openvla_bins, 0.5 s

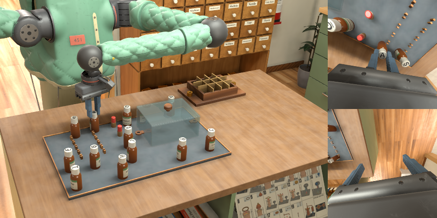R -597 -41 1191, -4 87 50, -83 25 -50, 110. L -251 12 1516, -3 88 48, -73 31 -61, 22. Base. Camera 861, 4 -87 -50

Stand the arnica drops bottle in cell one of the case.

128 128 128 128 128 128 255 135 108 122 129 127 127 1 128 128 128
